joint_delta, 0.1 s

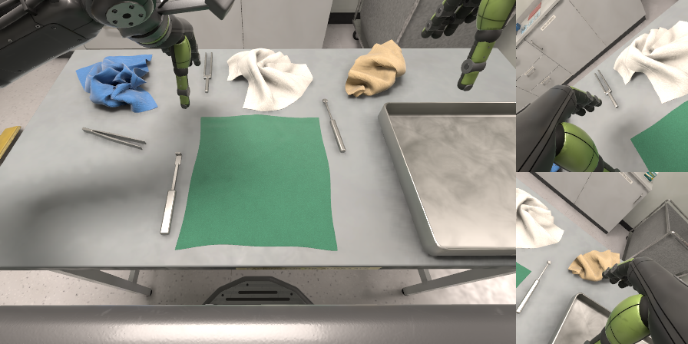R joints 103 66 -64 122 -96 98 -126, 415 -267 1037, 0 0 -100, 100 0 0, 96, tips 15 -12 123, 21 106 124, 4 106 125, -13 107 122, -28 104 102. L joints 88 40 -70 116 61 -97 69, 485 124 941, 0 0 -100, -100 0 0, 96, tips 15 12 123, 21 -106 124, 4 -106 125, -13 -107 122, -28 -104 102. Torso joints 291. Base. Head 0 58. Camera 93 -3 1245, 53 0 -85, 0 -100 0

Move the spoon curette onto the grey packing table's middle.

R502499501502501502503500 L500503501503501500501500 B513486508
